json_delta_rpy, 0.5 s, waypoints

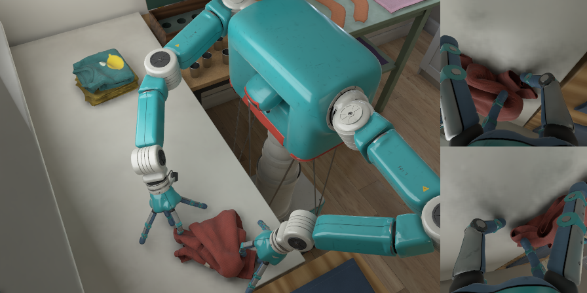R 506 162 805, -2 50 -87, -4 86 50, 39, tips 0 -26 123, 96 0 109, 0 27 123, -96 0 109. L 372 340 803, 33 -29 -90, -66 61 -44, 34, tips 0 24 123, 96 0 109, 0 -23 123, -94 0 110. Base. Camera 661 646 1799, -32 -52 -79, -86 51 1

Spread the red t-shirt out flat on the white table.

{"right": {"position": {"x": -0.7, "y": 2.7, "z": -2.0}, "rotation": {"roll": -0.8, "pitch": 0.0, "yaw": 0.4}, "grip": 0.25, "thumb": {"thumb_x": 0.0, "thumb_y": 4.6, "thumb_z": -0.3}, "index": {"index_x": 0.0, "index_y": 0.0, "index_z": 0.3}, "middle": {"middle_x": 0.0, "middle_y": -4.5, "middle_z": 0.0}, "ring": {"ring_x": 0.3, "ring_y": 0.0, "ring_z": -0.2}}, "left": {"position": {"x": 1.7, "y": -1.0, "z": -4.0}, "rotation": {"roll": 0.1, "pitch": 0.0, "yaw": 0.1}, "grip": 0.20, "thumb": {"thumb_x": 0.0, "thumb_y": -4.9, "thumb_z": -0.5}, "index": {"index_x": 0.3, "index_y": 0.0, "index_z": -0.5}, "middle": {"middle_x": 0.0, "middle_y": 5.0, "middle_z": 0.0}, "ring": {"ring_x": -2.2, "ring_y": 0.0, "ring_z": -2.2}}, "base": {"forward": 0.0, "left": 0.0, "turn_left": 0.1}}
